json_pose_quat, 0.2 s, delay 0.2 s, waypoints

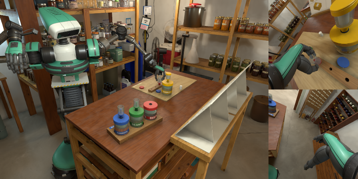R 376 -211 357, 0 0 -100, 100 0 0, 96, tips 15 -12 123, 21 106 124, 4 106 125, -13 107 122, -28 104 102. L 177 725 80, 0 0 -100, -7 -100 0, 32, tips 15 -23 124, 24 -70 125, 6 -69 125, -10 -40 66, -21 -39 60. Base. Camera 1440 76 686, -85 28 -45, 31 95 0
{"right": {"position": [0.376, -0.211, 0.357], "rotation": [0.000, 0.707, 0.707, -0.001], "gripper": 0.096, "thumb": [0.015, -0.012, 0.123], "index": [0.021, 0.106, 0.124], "middle": [0.004, 0.106, 0.125], "ring": [-0.013, 0.107, 0.122], "little": [-0.028, 0.104, 0.102]}, "left": {"position": [0.177, 0.725, 0.080], "rotation": [0.000, 0.999, -0.035, 0.002], "gripper": 0.032, "thumb": [0.015, -0.023, 0.124], "index": [0.024, -0.070, 0.125], "middle": [0.006, -0.069, 0.125], "ring": [-0.010, -0.040, 0.066], "little": [-0.021, -0.039, 0.060]}, "base": [0.000, 0.000, 0.000]}

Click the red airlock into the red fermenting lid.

{"right": {"position": [0.375, -0.211, 0.358], "rotation": [0.000, 0.707, 0.707, 0.000]}, "left": {"gripper": 0.013, "thumb": [0.017, -0.046, 0.117], "index": [0.023, -0.059, 0.123], "middle": [0.005, -0.058, 0.121], "ring": [-0.010, -0.040, 0.064], "little": [-0.021, -0.039, 0.058]}, "base": [0.000, 0.000, -0.001]}
